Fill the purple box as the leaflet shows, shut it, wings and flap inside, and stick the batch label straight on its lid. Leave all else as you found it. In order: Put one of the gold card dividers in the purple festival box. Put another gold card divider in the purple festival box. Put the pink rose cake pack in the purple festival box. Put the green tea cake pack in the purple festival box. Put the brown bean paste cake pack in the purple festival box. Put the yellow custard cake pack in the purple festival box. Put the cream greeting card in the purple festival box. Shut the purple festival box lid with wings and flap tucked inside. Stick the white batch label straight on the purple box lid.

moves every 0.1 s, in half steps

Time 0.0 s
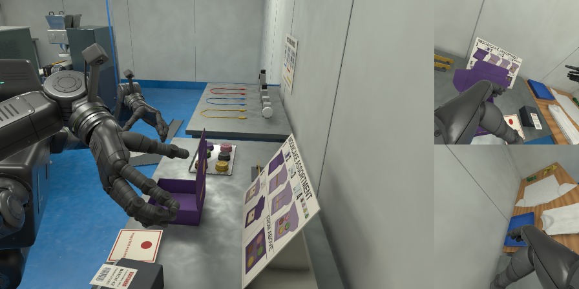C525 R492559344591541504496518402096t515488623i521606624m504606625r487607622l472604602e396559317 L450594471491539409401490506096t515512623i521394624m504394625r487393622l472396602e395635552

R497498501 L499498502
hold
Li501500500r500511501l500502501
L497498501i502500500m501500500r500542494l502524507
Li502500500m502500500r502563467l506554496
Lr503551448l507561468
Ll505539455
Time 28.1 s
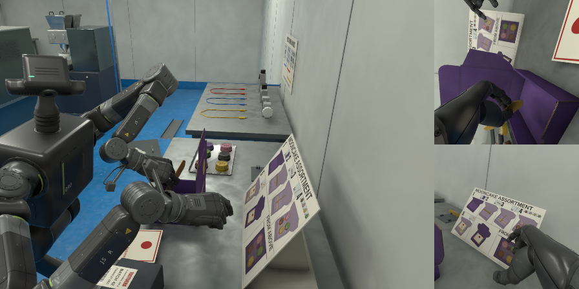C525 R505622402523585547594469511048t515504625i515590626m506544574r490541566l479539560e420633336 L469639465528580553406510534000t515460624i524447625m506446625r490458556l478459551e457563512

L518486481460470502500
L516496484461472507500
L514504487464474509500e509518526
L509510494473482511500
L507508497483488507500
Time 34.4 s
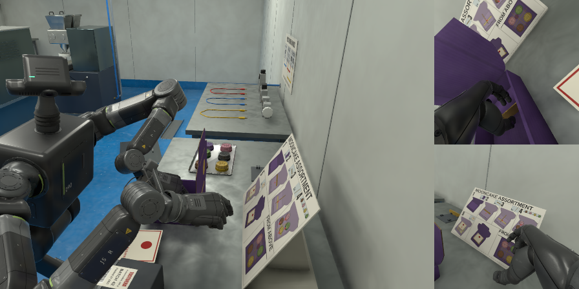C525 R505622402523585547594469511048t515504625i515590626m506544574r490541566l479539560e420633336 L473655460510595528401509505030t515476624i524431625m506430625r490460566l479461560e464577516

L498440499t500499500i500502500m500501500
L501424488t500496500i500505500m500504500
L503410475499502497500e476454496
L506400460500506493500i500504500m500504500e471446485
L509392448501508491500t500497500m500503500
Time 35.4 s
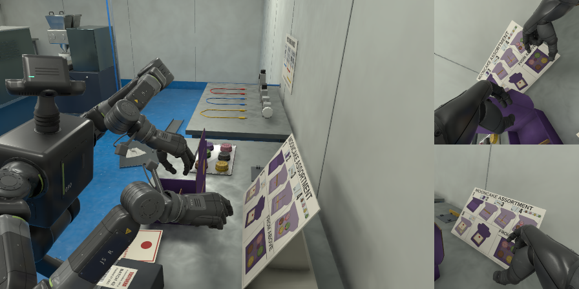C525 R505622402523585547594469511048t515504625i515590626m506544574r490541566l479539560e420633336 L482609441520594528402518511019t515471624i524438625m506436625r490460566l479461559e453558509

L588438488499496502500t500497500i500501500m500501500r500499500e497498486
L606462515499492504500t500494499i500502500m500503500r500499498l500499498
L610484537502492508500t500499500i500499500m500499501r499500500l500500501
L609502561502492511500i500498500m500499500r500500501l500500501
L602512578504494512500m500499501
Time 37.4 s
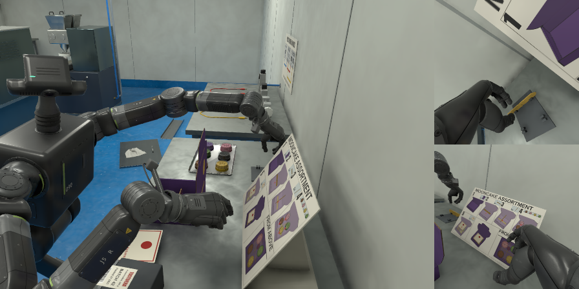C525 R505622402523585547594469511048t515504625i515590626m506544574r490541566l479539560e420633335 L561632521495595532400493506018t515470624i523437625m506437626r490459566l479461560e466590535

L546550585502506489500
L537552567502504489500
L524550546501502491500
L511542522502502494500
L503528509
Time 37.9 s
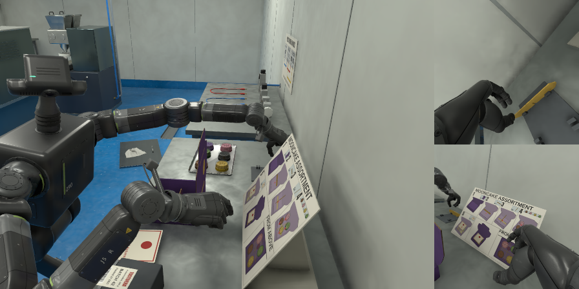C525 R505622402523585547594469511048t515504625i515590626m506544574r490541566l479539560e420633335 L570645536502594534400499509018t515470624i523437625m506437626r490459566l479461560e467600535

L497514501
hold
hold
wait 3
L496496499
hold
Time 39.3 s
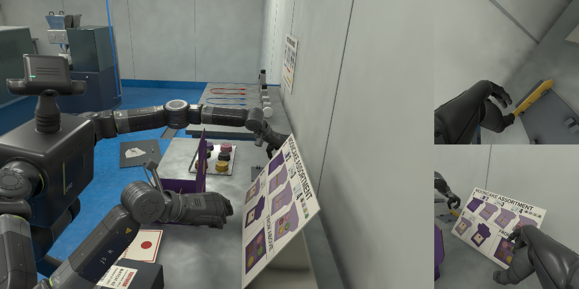C525 R505622402523585547594469511048t515504625i515590626m506544574r490541566l479539560e420633335 L570650535503594534400500509018t515470624i523437625m506437626r490459566l479461560e467602536

L496534499500498500500
L497530498
L496524499
L497514501
hold
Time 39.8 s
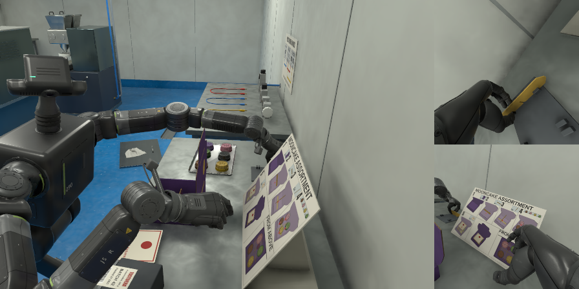C525 R505622402523585547594469511048t515504625i515590626m506544574r490541566l479539560e420633335 L570657535503594534400500508018t515470624i523437625m506437626r490459566l479461560e467604536

L497500501
hold
Lt500496500i500504500m500506499
hold
Lt500496500i500504500m500506500
Lt500496500i500505500m500504500
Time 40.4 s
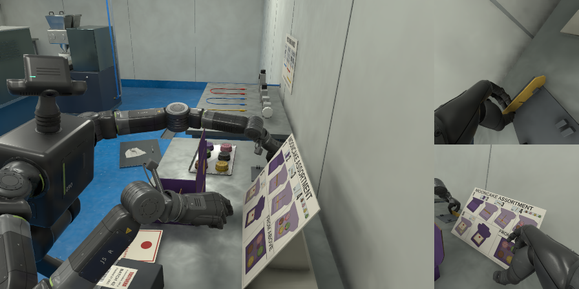C525 R505622402523585547594469511048t515504625i515590626m506544574r490541566l479539560e420633335 L570657535503594534400500508009t515466624i523441625m506443625r490459566l479461560e467605536

Lm500505500
Lt500496500i500505500m500505500
Lt500496500i500505500m500504500
Lt500496500i500505500
Lt500498499i500501499
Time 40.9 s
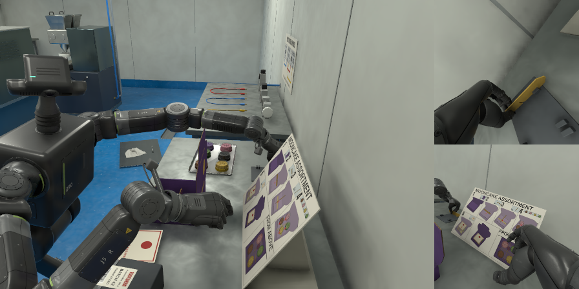C525 R505622402523585547594469511048t515504625i515590626m506544574r490541566l479539560e420633335 L570657535503594534400500508000t515462625i524447626m507448626r490459566l479461560e467605536

Lt500494498i499502499m499504498r500500498l500500499
Lt501490496i499503498m499506497r500500497l501500497
Lt501490496
L496494499t501489496i499505498m500506497r500500497l501499497
L496490499m500507497r500500497l501500497
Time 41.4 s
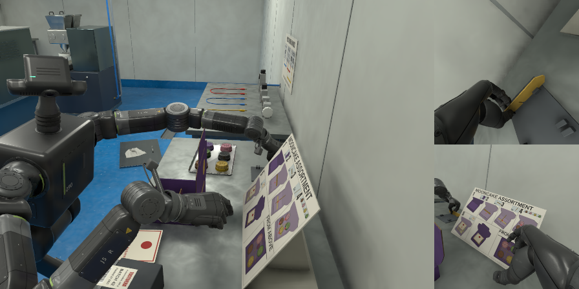C525 R505622402523585547594469511048t515504625i515590626m506544574r490541566l479539560e420633335 L570657535503594534400500508000t515461624i524448625m506448625r491459563l479461557e467605536

L497478501t501490497l500500498
L497466501r499500497l500500498
L497452501
L496446499i499504499r500499497l500499498
L497450501
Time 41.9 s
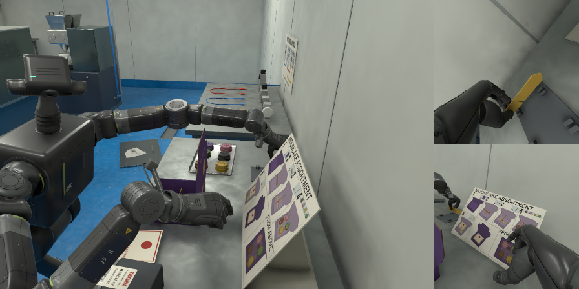C525 R505622402523585547594469511048t515504625i515590626m506544574r490541566l479539560e420633335 L570649535503594534400500508000t516461624i524447625m507449625r490459559l479460553e467601536

L497460501
L497476501r500499498l500499499
L496488502
hold
Lr499499499l500499499
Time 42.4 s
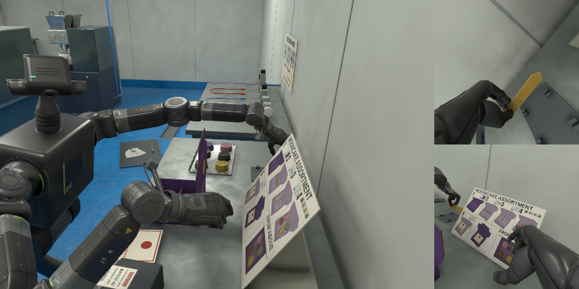C525 R505622402523585547594469511048t515504625i515590626m506544574r490541566l479539560e420633335 L570643535503594534400500508000t516461624i524447625m507449625r490458556l478459552e467599535

hold
L494496501
L484486499496504502500
L470472498494510505500
L445450496490518508500e470464569
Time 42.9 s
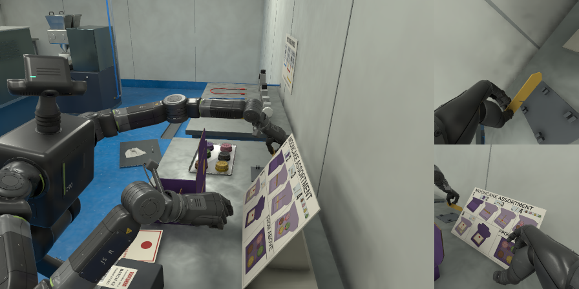C525 R505622402523585547594469511048t515504625i515590626m506544574r490541566l479539560e420633335 L566640535502595532401498513000t516461624i524447625m507449625r490457556l478458551e465597540

L423434495486522510500
L405422493483526507500
L400422490481530506500
L397426487481532504500
L395428486479530502500e435488577
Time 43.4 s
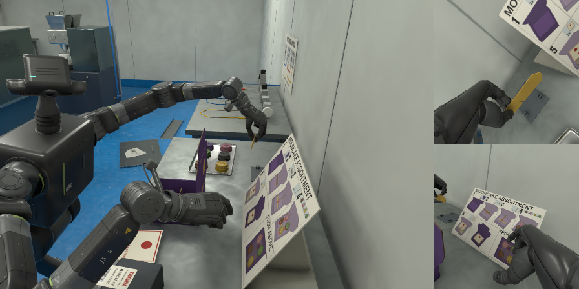C525 R505622402523585547594469511048t515504625i515590626m506544574r490541566l479539560e420633335 L543622532504598517407497537000t516461624i524447625m507449625r490457556l478458551e451589563

L390434483480530501500e432494567
L388438479481532499500e431500564
L386454472482534498500
L383458465483538496500
L381474457492540494500
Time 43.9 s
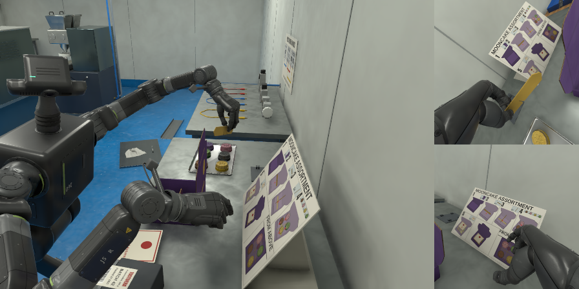C525 R505622402523585547594469511048t515504625i515590626m506544574r490541566l479539560e420633335 L515610525510600501422507562000t516461624i524447625m507449625r490457556l478458551e434591579

L380488449498544492500
L385504438504548491500
L391520429508550488500e468510519
L404532421511550488500
L411540414511552488500
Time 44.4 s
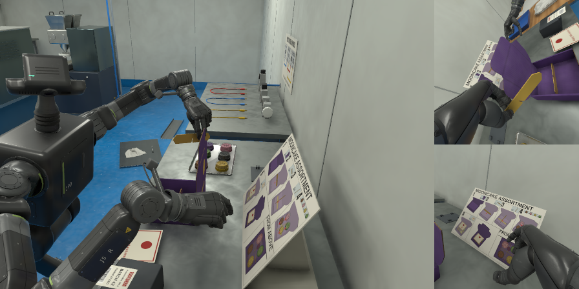C525 R505622402523585547594469511048t515504625i515590626m506544574r490541566l479539560e420633336 L489614508521598501454508588000t516461624i524447625m507449625r490457556l478458551e424594586

L425550407511554488500
L440556403508554488500
L456560399505552489500e549498471
L467560397504550491500
L477560399502548489500
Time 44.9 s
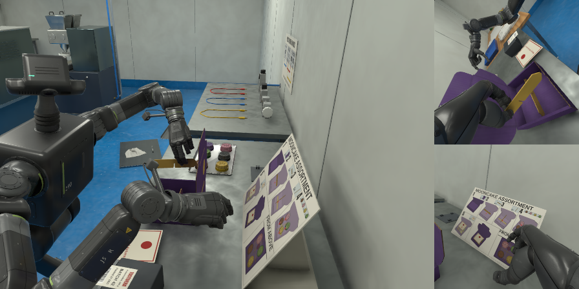C525 R505622402523585547594469511048t515504625i515590626m506544574r490541566l479539560e420633336 L478628483530595496498504600000t516461624i524447625m507449625r490457556l478458551e434595580

L487560406500542490500
L503552429498532492500
L515542450499522494500
L521528473499512497500
L520516489e515502486
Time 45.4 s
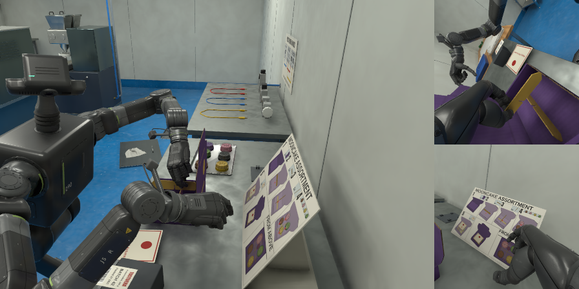C525 R505622402523585547594469511048t515504625i515590626m506544574r490541566l479539560e420633336 L480640468533594490520504598000t516461624i524447625m507449625r490457556l478458551e447599570

hold
L503500502
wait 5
L499498502
hold
Lt500490497i499504498m499507496
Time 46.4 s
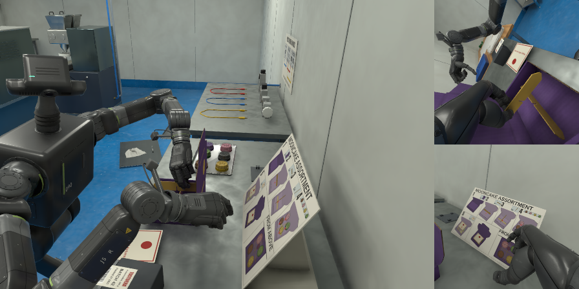C525 R505622402523585547594469511048t515504625i515590626m506544574r490541566l479539560e420633335 L482640468533594490519504598000t516461624i524447625m507449625r490457556l478458551e447599570

hold
hold
L499504502
L499514502
L498526503499502502500
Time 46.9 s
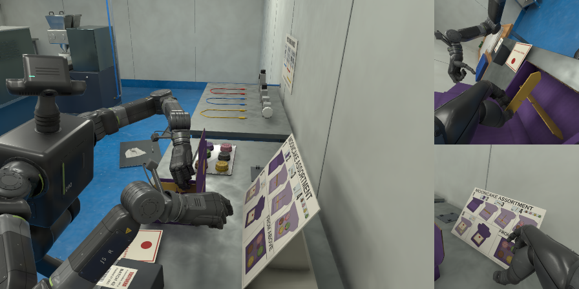C525 R505622402523585547594469511048t515504625i515590626m506544574r490541566l479539560e420633335 L482642469533594490520504598000t516461624i524447625m507449625r490457556l478458551e447599570

L498532503
L499528502
L497518501
hold
hold
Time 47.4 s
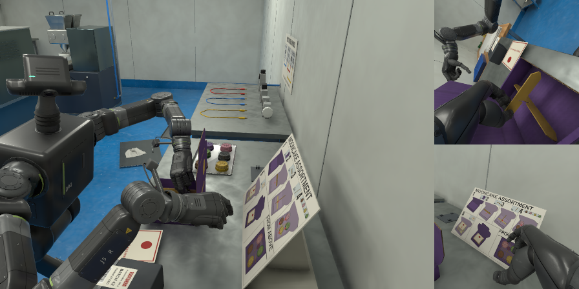C525 R505622402523585547594469511048t515504625i515590626m506544574r490541566l479539560e420633335 L481648469532594489520505598000t516461624i524447625m507449625r490457556l478458551e447602570

hold
L499498502
L499500502502500501500
L499502502
L498506499
L497508501501500498500
L497510501
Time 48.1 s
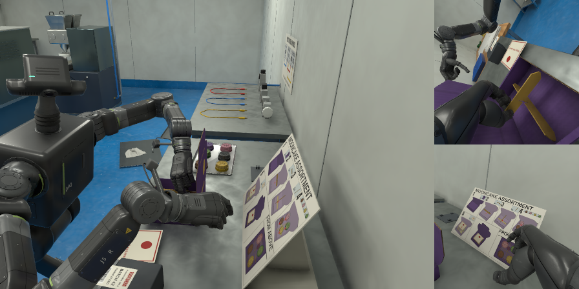C525 R505622402523585547594469511048t515504625i515590626m506544574r490541566l479539560e420633335 L481649469532594490520504598000t516461624i524447625m507449625r490457556l478458551e448603570

L497510501
L499510502i499503499m498507496
L499510502
L499510502
L497510501
